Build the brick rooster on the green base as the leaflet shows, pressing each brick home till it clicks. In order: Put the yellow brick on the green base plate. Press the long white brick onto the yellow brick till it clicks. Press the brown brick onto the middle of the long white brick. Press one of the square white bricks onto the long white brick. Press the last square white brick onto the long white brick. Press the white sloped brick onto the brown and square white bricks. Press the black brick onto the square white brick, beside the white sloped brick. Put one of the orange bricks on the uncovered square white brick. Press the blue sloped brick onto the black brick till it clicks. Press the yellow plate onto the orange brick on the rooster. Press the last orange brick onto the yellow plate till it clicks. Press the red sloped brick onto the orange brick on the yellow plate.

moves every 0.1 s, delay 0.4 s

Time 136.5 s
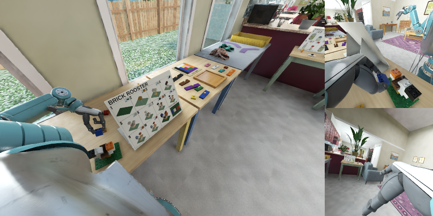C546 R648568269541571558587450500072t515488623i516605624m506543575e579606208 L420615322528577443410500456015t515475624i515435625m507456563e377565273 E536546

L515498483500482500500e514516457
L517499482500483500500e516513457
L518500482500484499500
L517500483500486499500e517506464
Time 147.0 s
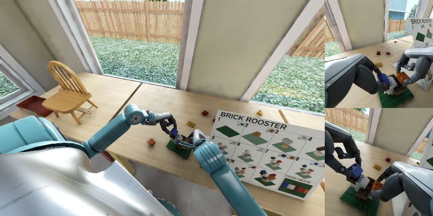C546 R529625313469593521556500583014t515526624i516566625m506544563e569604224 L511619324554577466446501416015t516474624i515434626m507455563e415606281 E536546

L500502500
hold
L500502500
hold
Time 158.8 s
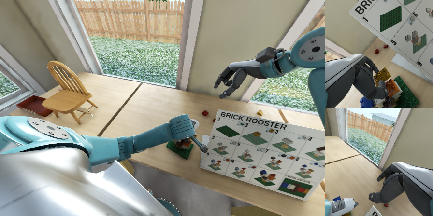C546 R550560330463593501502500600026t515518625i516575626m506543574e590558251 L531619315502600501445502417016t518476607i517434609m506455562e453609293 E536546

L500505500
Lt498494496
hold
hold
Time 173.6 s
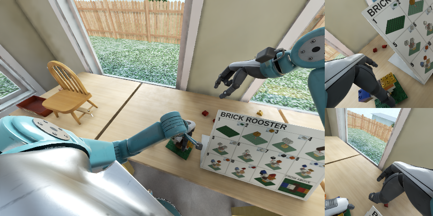C546 R550560330463593501502500600026t515518625i516575626m506543574e590558251 L527615313514598487447496415071t515512623i516395624m507457574e449610292 E536546

L462521516493508488500t500488501i499514501
L461523514492508488500i500514500
L459523509491507488500i500511500e449481480
L459521505491507489500t500498498i500504500e457481480
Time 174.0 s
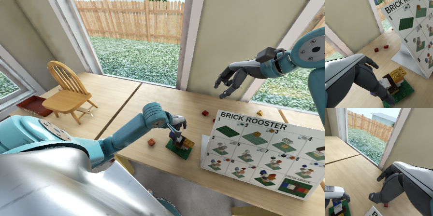C546 R550560330463593501502500600026t515518625i516575626m506543574e590558251 L515618319524595478440497420057t515505624i515408625m507457574e428608290 E536546

L461519500492507490500t500494499i500497500
L464516498493506492500t500491499i500495500
L470514496495504494500t500490500
L477512496496503495500t501500500i500505500
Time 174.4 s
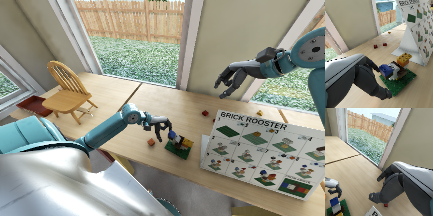C546 R550560330463593501502500600026t515518625i516575626m506543574e590558251 L496628323537585462430498429041t515496625i515421625m507457574e406600282 E536546

L484511497497502497500t500497500i501512499m500500498
L490510498498502498500t500497500i500504500m500499500
L495508499i500501500
L498507499t500499500i500499500
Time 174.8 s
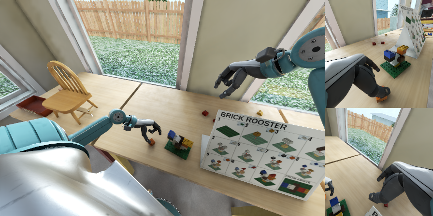C546 R550560330463593501502500600026t515518625i516575626m506543574e590558251 L484634322542578453426500433035t516488625i515420625m507457574e397594277 E536546

Lt500495499i501507499m500500499
L501502500t500499500i500499500m500500501
hold
L500500500i499496501
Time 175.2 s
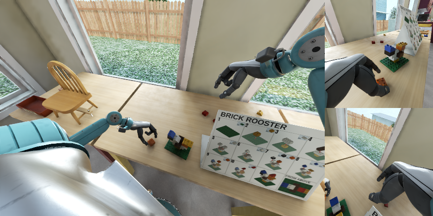C546 R550560330463593501502500600026t515518625i516575626m506543574e590558251 L482637321542577452425500434030t515485624i515424625m507456574e397594275 E536546

hold
hold
hold
hold
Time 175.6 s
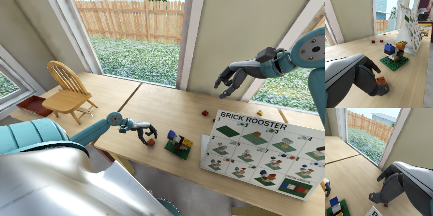C546 R550560330463593501502500600026t515518625i516575626m506543574e590558251 L482637321542577452425500434029t515484624i515423625m507456575e397594275 E536546

L500504500
L500508500t500496500i500504500
L500509500499499500500t500494500i500506500
L500509499i500506500
L501507499500500500500t499495500i500506500
L500505500t500496500i500506500
Lt500496500i500507500
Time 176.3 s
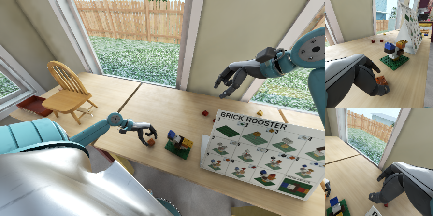C546 R550560330463593501502500600026t515518625i516575626m506543574e590558251 L482639321542577452425500434027t515482625i515425626m507456575e397595275 E536546

Lt500495500i500507500
Lt500497499i501505499m500500499
L500499500t501490498i502511497m500500497
L500494500t501483495i503517494
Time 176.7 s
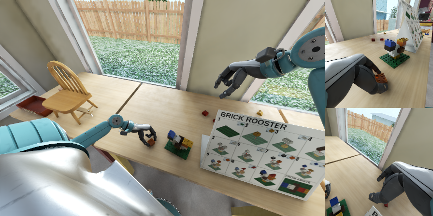C546 R550560330463593501502500600026t515518625i516575626m506543574e590558251 L482642321543577452425500434018t515477625i515432626m507456575e398596274 E536546

L500488500t502480495i503518494m500500497
L500480500500499500500t502479495i503519494m500500497
L501472499500498500500m500500497
L504462499500496500500m500500497
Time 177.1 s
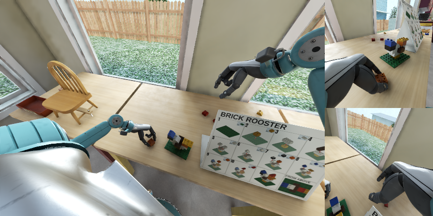C546 R550560330463593501502500600026t515518625i516575626m506543574e590558251 L482641321543577452425500434016t515476625i515435626m507456573e398596274 E536546

L508456498499494500500m500500497
L517457496499493500500
L527462494499492500500t502481495m500500497
L537471492499492500500e519515513
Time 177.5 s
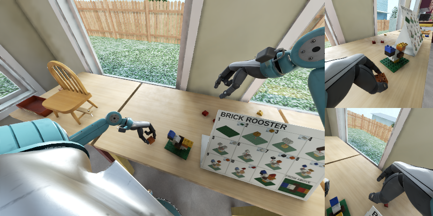C546 R550560330463593501502500600026t515518625i516575626m506543574e590558251 L483629321544577454428500431015t515475625i516434626m507456569e394592275 E536546

L543481491499492500500m500500497e530523513
L547491490500492500500e538528511
L548497490500492500500
L548500490499492499500m500499498
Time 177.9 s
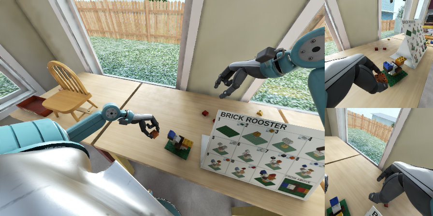C546 R550560330463593501502500600026t515518625i516575626m506543574e590558251 L494613319548577458436498424015t515475625i516434626m507456566e397593280 E536546

L545501491500493500500
L537504492500495500500
L528506495500497500500
L516509497500498500500
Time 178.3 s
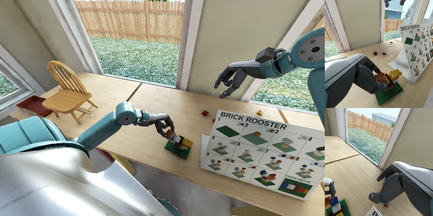C546 R550560330463593501502500600026t515518625i516575626m506543574e590558251 L512611315552577463444498417015t515475625i516434626m507456564e415605283 E536546

L507511498
L501511499
L500508500
L500504501
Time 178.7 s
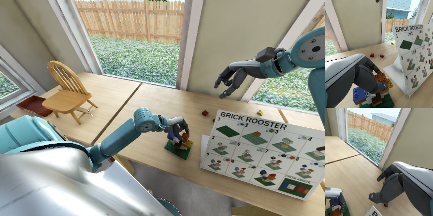C546 R550560330463593501502500600026t515518625i516575626m506543574e590558251 L526613312555577466449498414015t515475625i516434626m507455562e428610282 E536546

L500502500
Lt503481495
hold
hold
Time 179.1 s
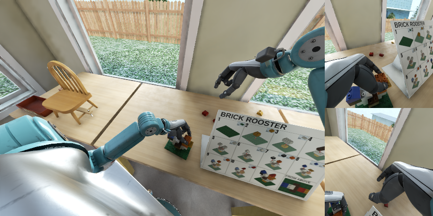C546 R550560330463593501502500600026t515518625i516575626m506543574e590558251 L527617312555577466450498414015t515475625i516434626m507455562e428611280 E536546

L499501500499498501500
L499502500498496502500
L500503500
L500503500500499501500
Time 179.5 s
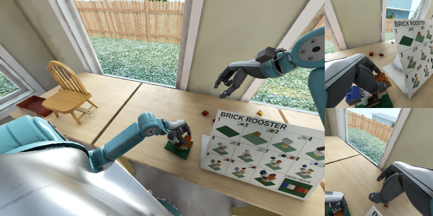C546 R550560330463593501502500600026t515518625i516575626m506543574e590558251 L527617312555577466450498414015t516475625i516434626m507455562e428611280 E536546

L500503500
L500503500
hold
L500502500
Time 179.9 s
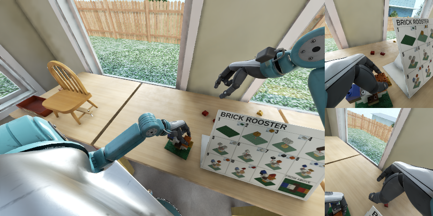C546 R550560330463593501502500600026t515518625i516575626m506543574e590558251 L527618312554577467453495412015t516475625i516434626m507455562e428611279 E536546

L500502500
hold
L500502500
hold
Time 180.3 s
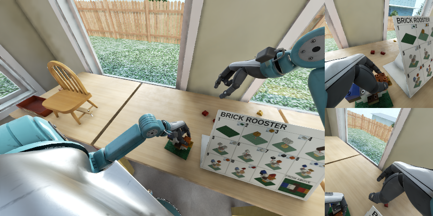C546 R550560330463593501502500600026t515518625i516575626m506543574e590558251 L527619312554577467453495412015t516475625i516435626m507455562e428611279 E536546

hold
L499503501
L498505501
L497506501
L497507501
L497507501
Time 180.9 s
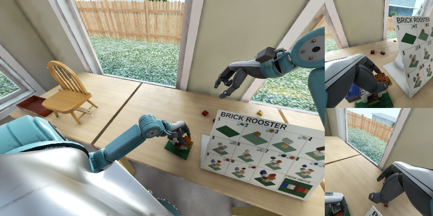C546 R550560330463593501502500600026t515518625i516575626m506543574e590558251 L527619312554577467453496412015t516475625i517435626m507455562e428611279 E536546

L497507501
hold
hold
hold
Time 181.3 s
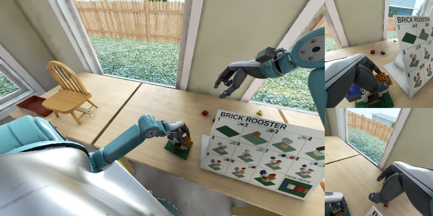C546 R550560330463593501502500600026t515518625i516575626m506543574e590558251 L527620312555577467453496412015t518475625i517435626m507455562e427611278 E536546

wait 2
L497507501t500473491i503526490m500500501
L496508501t500471490i503528489
L497508501i501528488
Li500529488
hold
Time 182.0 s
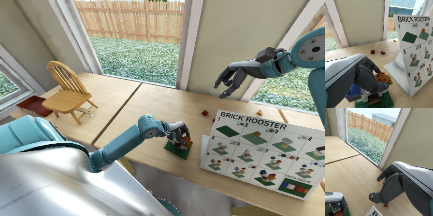C546 R550560330463593501502500600026t515518625i516575626m506543574e590558251 L526620312555577467453496412015t519475625i517435626m507455562e427611278 E536546

hold
L497508501
hold
hold
